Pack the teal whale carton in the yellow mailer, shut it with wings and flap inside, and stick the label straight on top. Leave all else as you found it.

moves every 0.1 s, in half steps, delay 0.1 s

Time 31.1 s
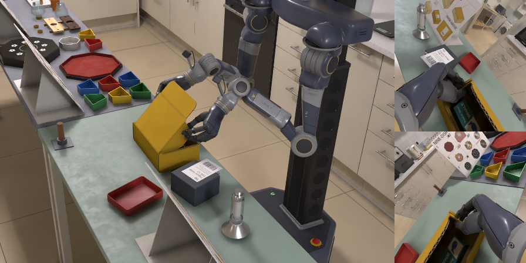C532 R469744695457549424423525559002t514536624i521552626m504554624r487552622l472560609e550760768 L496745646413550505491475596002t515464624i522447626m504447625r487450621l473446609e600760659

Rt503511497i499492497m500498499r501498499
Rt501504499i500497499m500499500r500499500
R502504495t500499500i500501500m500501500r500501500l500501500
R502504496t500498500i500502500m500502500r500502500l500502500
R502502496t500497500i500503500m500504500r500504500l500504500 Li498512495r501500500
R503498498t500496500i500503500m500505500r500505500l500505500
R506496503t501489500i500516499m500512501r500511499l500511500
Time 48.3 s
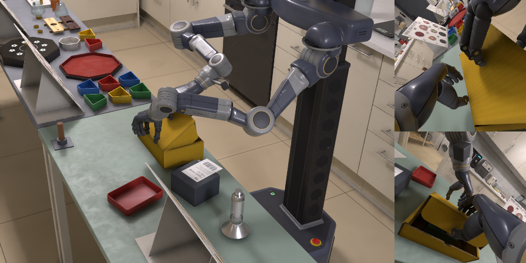C532 R488747673471595484417467455052t515515624i521580625m504583625r488579622l472580609e489704763 L465756656497600503561505421045t514483624i521423626m504423625r487423621l472421609e554723630

R491506496t501501500i500500501
Rt501499500i500501500m500501500
Rt500500501 Lt505501501
Rt500500501i500501500
hold
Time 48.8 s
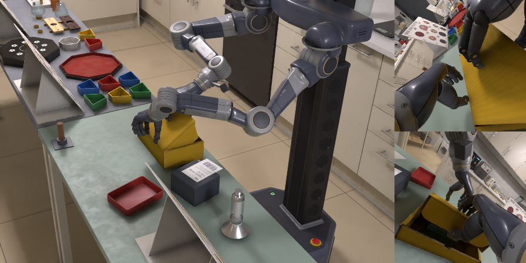C532 R487747672470594483417466455056t515511624i521581625m504583625r488578622l472580609e489705763 L464756656497600504561505421045t515483624i521423626m504423625r487423621l472421609e554723630

hold
R497510499503502498500t500499500i500503500m500501500r500507500l500504500
R498520501504502495500t500495500i500506500m500504500r500509500l500509500
R502522503503500494500t500495500r500509500
R506524506503500494500i500503500r500504500 Lt504502500
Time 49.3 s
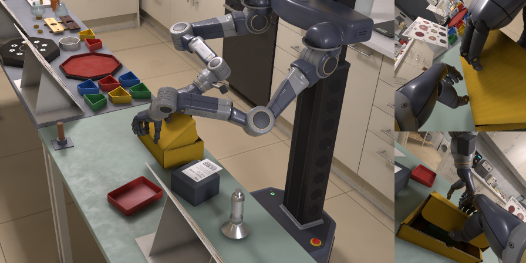C532 R487750672473595485416469455068t515505624i521587625m504587625r488587622l472588609e489706763 L464756656497600504561505421045t515483625i521423626m504423625r487423621l472421609e554723630

R508518507507500489500l500501500e500500500
R509514508513500479500t500506500i500498500m500498501r500494500l500495500e497492499 L503502501
R508512507516502472500t500511500i500495500m500495500e498494497 L500496500
R508514507517502470500i500494500e498494497 L496486498
R507514505517500470500 L490464494501496502500
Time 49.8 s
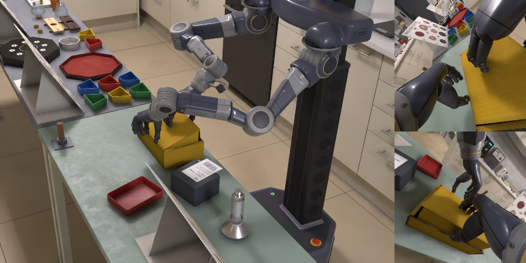C532 R490753674491599495412490453068t515507624i521588625m504591625r488583622l472584609e489705763 L464755655497600504561505421046t518484625i521423626m504423625r487423621l472421609e553722630

R507514505515500471500t501508500i500495500m500493500 L488442491501490502500t499500500
R505512504513500474500t501509500i500494500m500493500r500499500 L495422491504476502500t497499500
R504508502510500481500t500508499m500496500r500502500 L506408490505464504500t497499500
R504488502506500490500t499493500i500503500m500501501r500506500l500506500 L518398487506456506500t498499500e521490468
R501466511502498496500 L530394488507450508500
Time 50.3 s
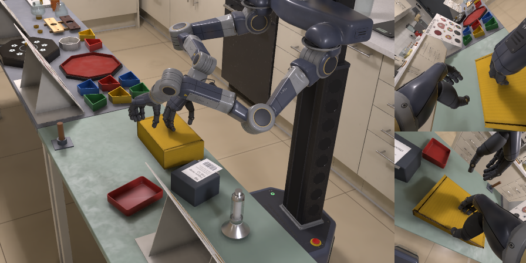C532 R491754675510599505412511453055t515515624i521584625m504585625r488585622l472586609e489704761 L463733652492600506579510440045t516484625i521423626m504423625r487423621l472421609e555718624

R493450529497494502500 L539396487506448510500
R488446553492488507500m500501500e497478568 L541402488505448513500
R482450577490482510500e505480603 L540414493504450516500
R478456591487480514500e521492626 L540428498503450517500
R476460596487478514500e540502639 L539446501499450519500
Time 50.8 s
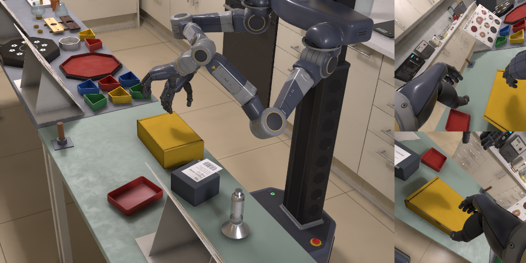C532 R487741691501600498419500442066t515507624i521587625m504587626r488588622l472590609e490700784 L474708649476597503596525485045t515483625i521423626m504423625r487423621l472421609e561718618

R476460596487478514500e558504639 L539462501496450521500
R476460596487478514500e577506636 L541482500494452522500
R476460596486478512500e595508627 L543498499494454522500
R476460596485480513500e610508612 L552518494492454523500
R476460596486480515500 L559536487490456522500
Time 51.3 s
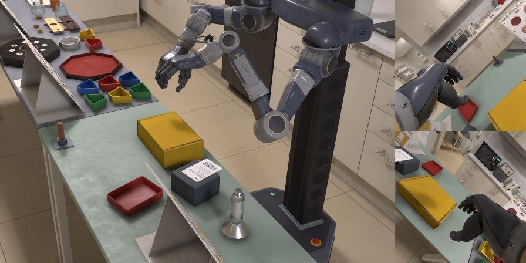C532 R480729717490598484434481427066t515507624i521587625m504587626r488588622l472590609e514702821 L485704648458589482585546526045t515483625i521423626m504423625r487423621l472421609e565724619

R475460594487478514500 L568552478490462519500
R477464589489480513500 L572564468491468517500
R483472567491484512500 L573572463492474514500e605576519
R489480545493488508500 L572574461493478511500e623572527
R495490524 L563568464494484510500e626560536
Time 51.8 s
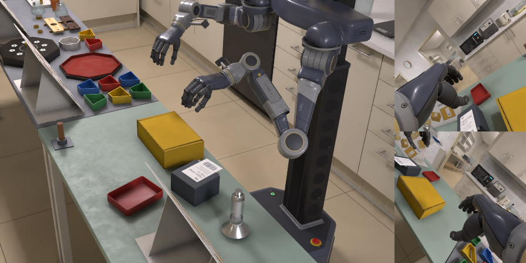C532 R474720738482594471450466420066t515507624i521587625m504587626r488588622l472590609e538708833 L504720638451579462565562544045t515483625i521423626m504423625r487423621l472421609e590744624

L553560472495488507500e618540534
L549556472495490507500e608504503
R502500499 L550556471497492506500e602472472
L553562468497492506500e598458465
L549562470498494505500
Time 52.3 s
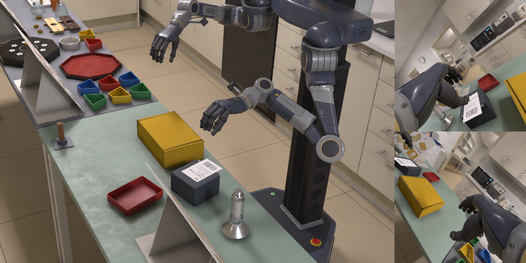C532 R473720739482594471450466420066t515507624i521587625m504587626r488588622l472590609e538708833 L518736630448572454555569547045t515483625i521423626m504423625r487423621l472421609e621743623

L545556474500494504500
L531536485
L513514495
hold
L503500501500500500500
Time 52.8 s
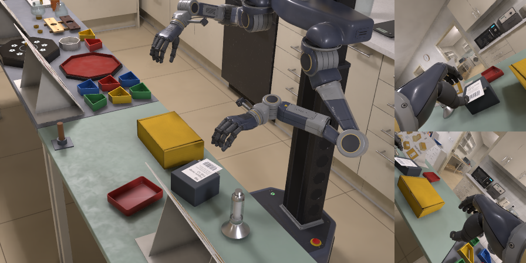C532 R473720739482594471450466420066t515507624i521587625m504587626r488588622l472590609e538708833 L524744626448571452552571548045t515483625i521423626m504423625r487423621l472421609e631736620

hold
R503498501 L502500499
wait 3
L502498499
R503498498
hold
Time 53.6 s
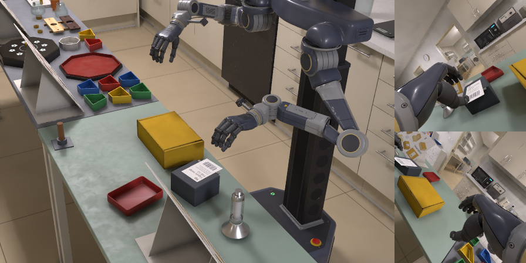C532 R473720738482594471450466420066t515507624i521587625m504587626r488588622l472590609e538708833 L524744626448571452552571548045t515483625i521423626m504423625r487423621l472421609e631736620

R503498501
hold
L500504500498500501500t500495500i500506500m500505500r500505500l500504500
L498520497492500507500
L495538496489500513500t500495500i500506500m500505500r500505500l500504500e489490485
L494546494486498515500t499495500i500506500m500505500r500505500l500504500e479490480
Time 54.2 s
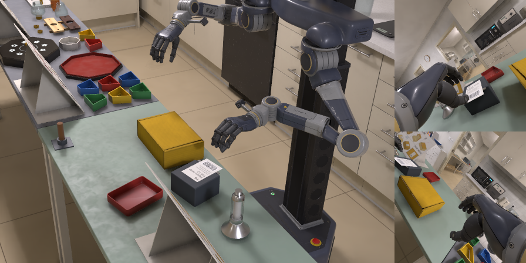C532 R473720739482594471450466420066t515507624i521587625m504587626r488588622l472590609e538708833 L523747625446567449549574546036t516479625i521429626m504428625r487427621l472425609e630735619

L492546493487500514500t499496500i500506500m500505500r500505500l500504500e481498490
L493538495492500509500t500495500i500506500m500505500r500505500l500505500
L494528494496500505500t500495500i500506500m500505500r500505500l500505500
L493518492t500495500i500506500m500505500r500505500l500505500
L492510491t500495500i500506500m500505500r500505500l500506500
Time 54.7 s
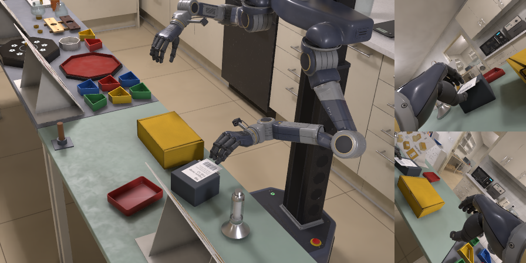C532 R473720739482594471450466420066t515507624i521587625m504587626r488588622l472590609e538708833 L521757623440557444542582539020t515472625i521438626m504435625r487435621l472432609e626736618

L492504491t500495500i500507500m500505500r500505500l500506500
L493502492t500495500i500507500m500505500r500505500l500506500
Lt500495500i500507499m500505500r500505500l500506500
Lt500494500m500505500r500505500l501506500
Lt500494500i500502500m500505500r500505500l501506500
